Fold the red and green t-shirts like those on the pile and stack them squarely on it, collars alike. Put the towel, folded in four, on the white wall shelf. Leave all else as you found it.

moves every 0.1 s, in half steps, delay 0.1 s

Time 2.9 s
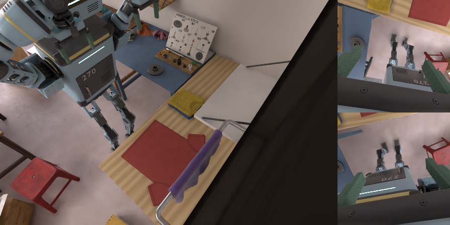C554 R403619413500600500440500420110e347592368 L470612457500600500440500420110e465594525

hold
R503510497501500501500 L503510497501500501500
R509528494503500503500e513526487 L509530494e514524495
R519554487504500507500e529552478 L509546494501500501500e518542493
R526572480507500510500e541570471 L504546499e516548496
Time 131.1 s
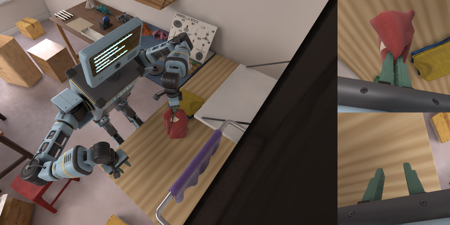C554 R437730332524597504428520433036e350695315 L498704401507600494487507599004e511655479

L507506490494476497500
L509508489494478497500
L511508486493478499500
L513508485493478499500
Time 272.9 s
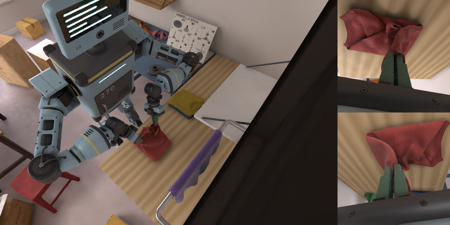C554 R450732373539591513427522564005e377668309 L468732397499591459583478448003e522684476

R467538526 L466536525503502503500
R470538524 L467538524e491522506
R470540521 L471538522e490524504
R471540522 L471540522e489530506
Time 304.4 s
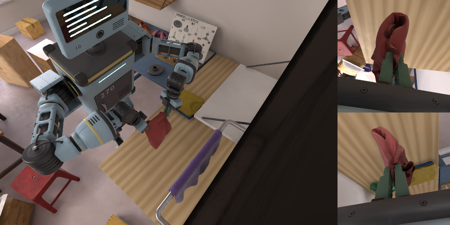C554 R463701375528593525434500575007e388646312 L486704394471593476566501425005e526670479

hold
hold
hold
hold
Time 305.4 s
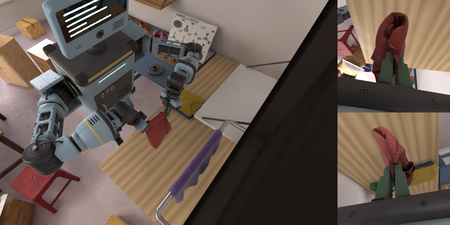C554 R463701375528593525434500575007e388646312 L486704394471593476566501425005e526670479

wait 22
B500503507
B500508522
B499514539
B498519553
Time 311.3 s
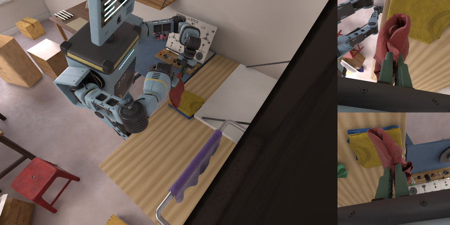C554 R493702446510592538414489550007e461646353 L509706471470592476581511442005e507670558

R494508542504500507500 L494508540506506506500
R492510541506500509500 L492512541506508509500
R490512541507500507500 L490514541507508510500
R487514541507498507500 L488516542507508510500
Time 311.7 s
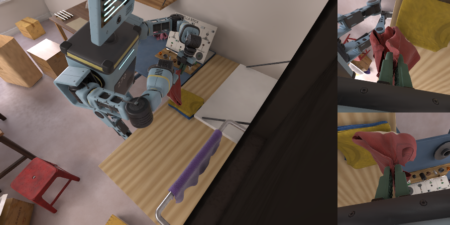C554 R491704455506591541415483550007e465648359 L508708480464591480577517438005e503670563

R485516539506498509500 L487518541506508509500
R485518539506500509500 L484520541507506507500
R485520539507500507500 L483520539507506507500
R485520537506498506500 L484518538506508509500
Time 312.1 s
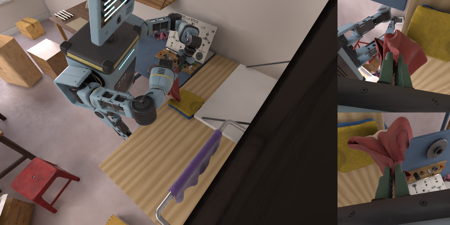C554 R488707464500590545416476549007e468652365 L505712489458590486572524435005e500671568

R490512521503500506500 L490512524
R496502507501500501500
hold
hold
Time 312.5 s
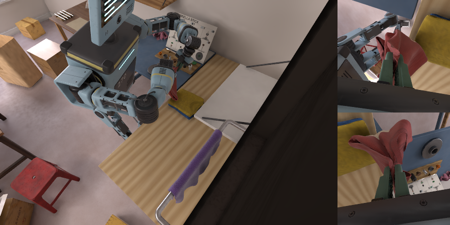C554 R486710469497588547417472548007e470655368 L503715494454588490569528434005e498671571

hold
hold
hold
hold
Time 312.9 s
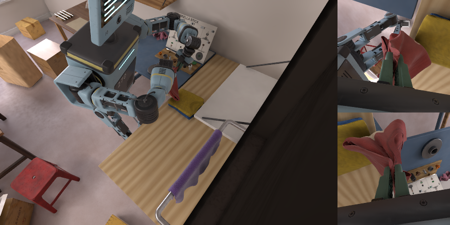C554 R486710469497588547417472548007e470655368 L503715494454588490569528434005e498671571

hold
hold
hold
hold
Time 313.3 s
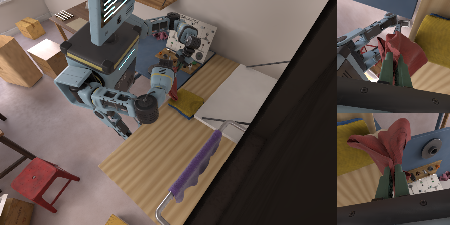C554 R486710469497588547417472548007e470655368 L503715494454588490569528434005e498671571

hold
hold
hold
hold
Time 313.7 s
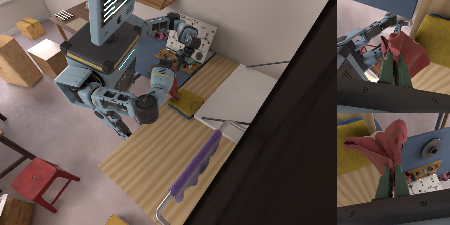C554 R486710469497588547417472548007e470655368 L503715494454588490569528434005e498671571

hold
hold
hold
hold
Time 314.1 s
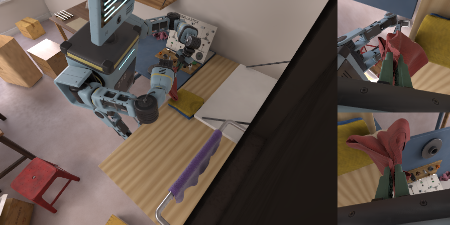C554 R486710469497588547417472548007e470655368 L503715494454588490569528434005e498671571

hold
hold
hold
hold
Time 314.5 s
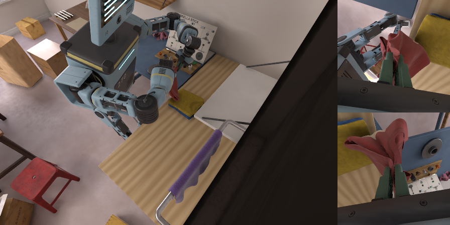C554 R486710469497588547417472548007e470655368 L503715494454588490569528434005e498671571

hold
hold
hold
hold
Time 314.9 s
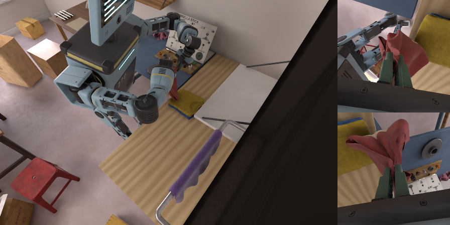C554 R486710469497588547417472548007e470655368 L503715494454588490569528434005e498671571

hold
hold
hold
hold
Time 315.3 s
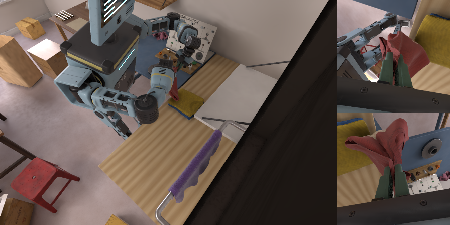C554 R486710469497588547417472548007e470655368 L503715494454588490569528434005e498671571

hold
hold
hold
hold
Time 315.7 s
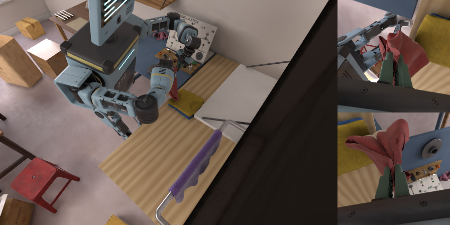C554 R486710469497588547417472548007e470655368 L503715494454588490569528434005e498671571

hold
R500496500 L499496499
R496476493497500497500 L494474491499496499500e501484501
R492454486494500494500 L492452483496494493500
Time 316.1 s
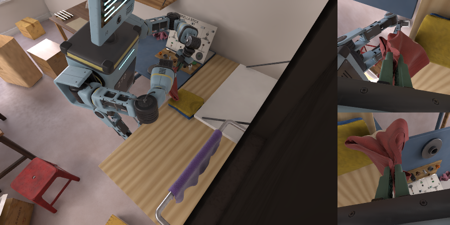C554 R486710469497588547417472548007e470655368 L502714494454588490569528434005e498671571

R488448479494502491500 L489446477494492491500
R486456474493502493500 L488454473494492494500
R489466472494498494500 L489464469494492494500
R490474467494496494500 L489474466496490493500
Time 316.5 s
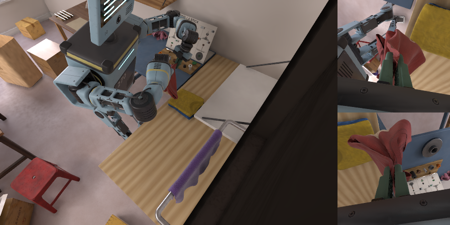C554 R484700465502590543416479550007e468646365 L500704489460590484574522437005e499667571

R492480460497496494500e479478467 L488482459496490493500
R491484453497494494500 L488484453494490494500
R492488446497494494500 L486486449496488496500
R496488442496494496500 L489488446497488494500
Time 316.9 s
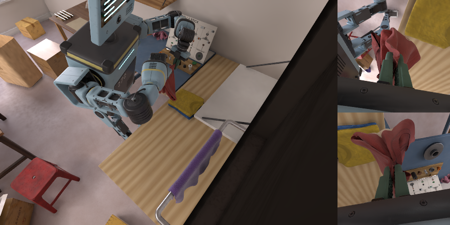C554 R482695456505591541413484547007e464642358 L498699481466591478580516442005e502666567

R499490439496494496500 L491490445496488493500
R498492438494494494500 L491492445494488494500e523494463
R499496439497494494500 L492496446496488496500e523492461
R499498442497494494500 L492498446497488494500e522496456
